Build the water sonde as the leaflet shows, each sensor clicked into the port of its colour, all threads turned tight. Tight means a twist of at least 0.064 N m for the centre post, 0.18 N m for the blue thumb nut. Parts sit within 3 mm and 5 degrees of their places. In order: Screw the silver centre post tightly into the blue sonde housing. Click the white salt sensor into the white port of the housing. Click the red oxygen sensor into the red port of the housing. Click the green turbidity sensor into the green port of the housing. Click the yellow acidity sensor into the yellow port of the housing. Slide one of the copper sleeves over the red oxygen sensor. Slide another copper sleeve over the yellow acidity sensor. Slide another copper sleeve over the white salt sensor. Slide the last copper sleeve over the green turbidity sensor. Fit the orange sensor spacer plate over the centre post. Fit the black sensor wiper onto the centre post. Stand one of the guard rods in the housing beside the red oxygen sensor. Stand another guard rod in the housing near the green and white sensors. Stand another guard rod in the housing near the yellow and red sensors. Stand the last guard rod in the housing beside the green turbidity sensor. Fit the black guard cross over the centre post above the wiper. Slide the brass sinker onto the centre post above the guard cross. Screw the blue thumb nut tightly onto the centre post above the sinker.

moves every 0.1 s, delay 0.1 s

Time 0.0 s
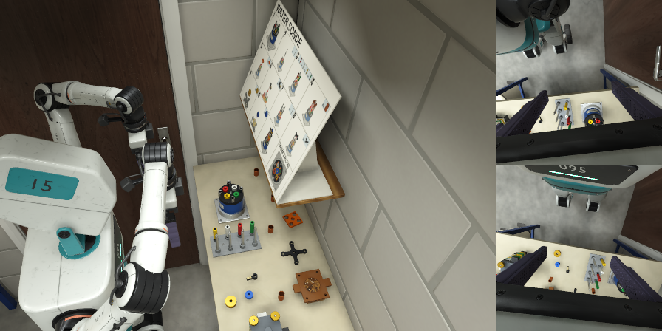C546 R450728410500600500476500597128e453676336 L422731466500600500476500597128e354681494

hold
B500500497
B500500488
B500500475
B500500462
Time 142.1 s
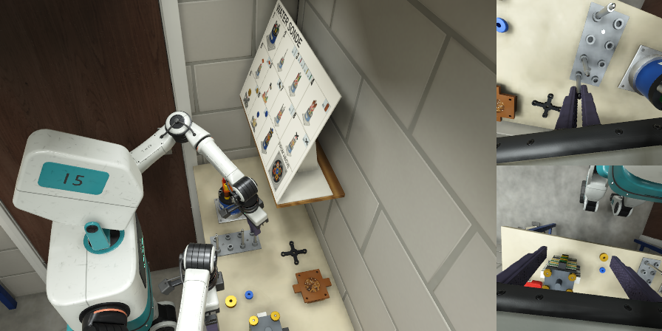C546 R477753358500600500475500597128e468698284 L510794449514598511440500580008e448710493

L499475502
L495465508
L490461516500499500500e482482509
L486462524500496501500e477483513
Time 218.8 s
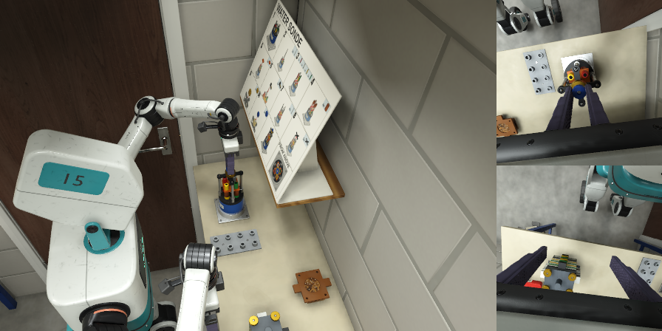C546 R477753358500600500475500597128e468699284 L487759491500600500483500599025e419712516

hold
L500500499500502500510
L500500499500502500508
hold
hold
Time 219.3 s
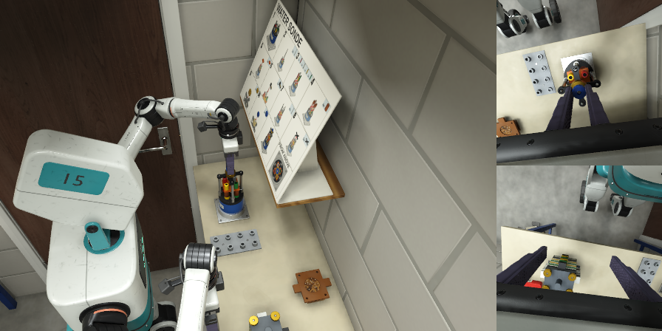C546 R477753358500600500475500597128e468699284 L487759491500600500484500599033e419712516

hold
L500500501
L499498500
L497489497
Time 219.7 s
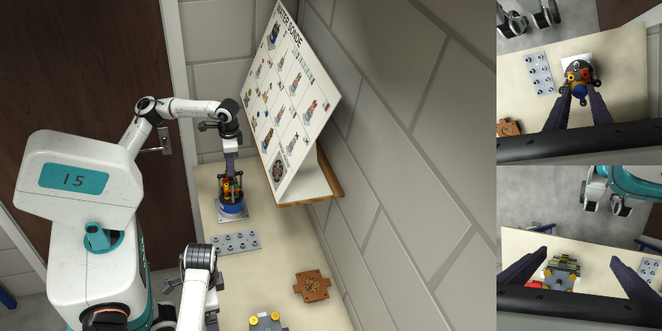C546 R477753358500600500475500597128e468699284 L487759491500600500485500599033e419712516

L494481491
L487485480e496490498
L479495468
L475507462
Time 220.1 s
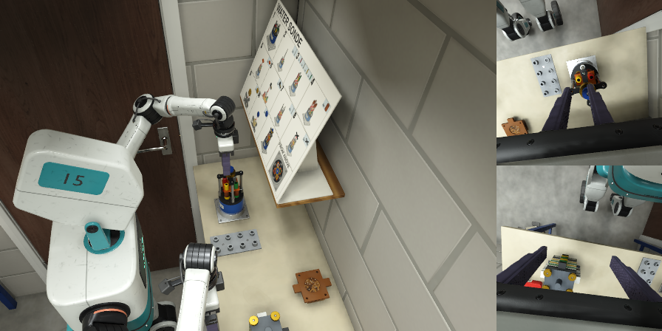C546 R477753358500600500475500597128e468698284 L481753482500600500486500599033e418709515

L475517461500500500527
L477526461
L478530463
L479527466e503501499
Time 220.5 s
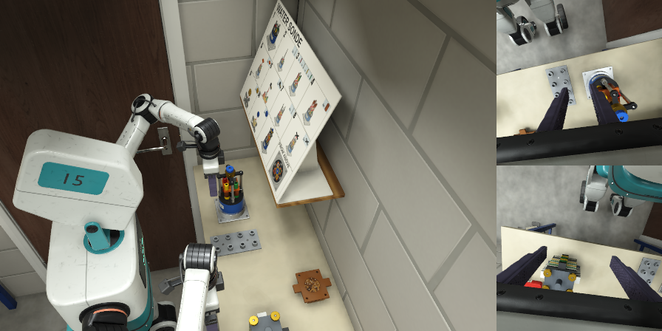C546 R477753358500600500475500597128e468699284 L471763465501600501486499599060e417710516

L480521470e504499498
L485515478e504499498
L491511486
L496505494
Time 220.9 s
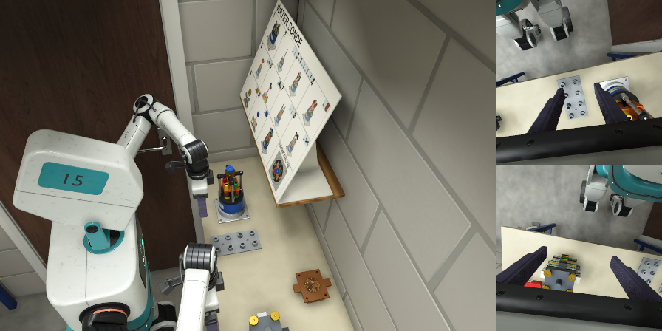C546 R477753358500600500475500597128e468699284 L464771455501600501485499599060e419710515

L499501498499500501500
L500500500
hold
hold
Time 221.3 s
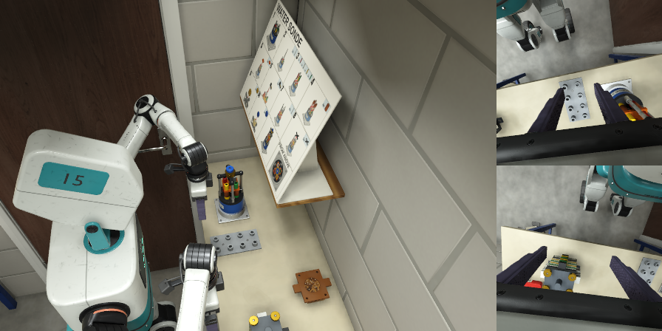C546 R477753358500600500475500597128e468699284 L464771455500600500485500599060e419710515

hold
hold
hold
hold
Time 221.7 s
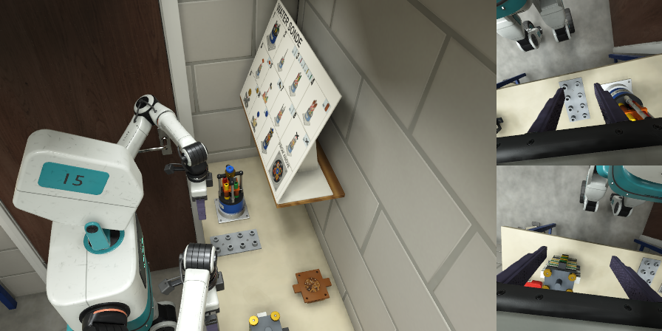C546 R477753358500600500475500597128e468699284 L464771455500600500485500599060e419710515

hold
hold
hold
hold
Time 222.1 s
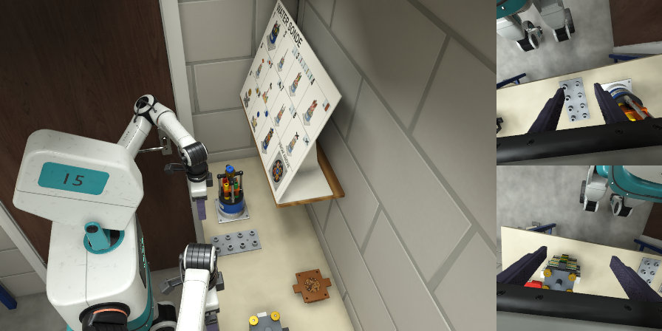C546 R477753358500600500475500597128e468699284 L464771455500600500485500599060e419710515

done
